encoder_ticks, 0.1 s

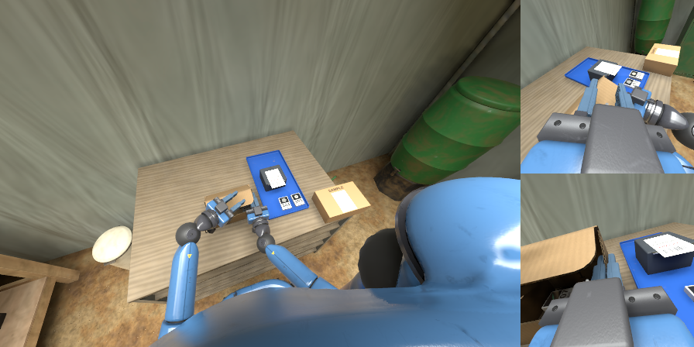R joints -27 -15 93 -115 -31 122, 517 -109 916, 100 -2 3, -1 -100 -6, 6. L joints -15 -11 119 -125 53 111, 465 -41 1017, 52 -82 -25, -85 -46 -25, 35. Torso joints 712. Base. Head -17 52. Camera 102 -22 1631, 59 -18 -79, -29 -96 0
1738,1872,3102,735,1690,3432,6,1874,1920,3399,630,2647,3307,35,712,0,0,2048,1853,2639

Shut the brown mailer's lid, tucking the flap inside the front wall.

1738,1873,3100,733,1689,3434,0,1893,2051,3358,525,2902,3359,35,712,0,0,2048,1854,2639
